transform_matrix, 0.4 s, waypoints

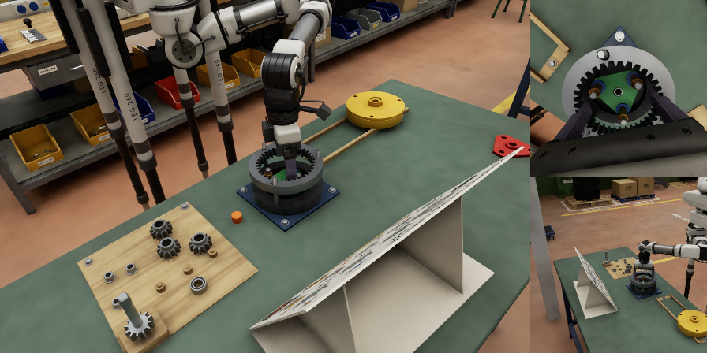R 633 -5 86, 0 0 -100, 86 -51 0, 100. Base. Camera 1132 -438 591, -62 46 -63, 64 76 -8
matrix: 0.511 0.859 0.003 0.633 0.859 -0.511 -0.004 -0.005 -0.002 0.005 -1.000 0.086; gripper: 0.100
base: 0.000 0.000 0.000

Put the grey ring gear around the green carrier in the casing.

matrix: 0.513 0.858 0.003 0.632 0.858 -0.513 -0.005 -0.005 -0.003 0.005 -1.000 0.055; gripper: 0.110
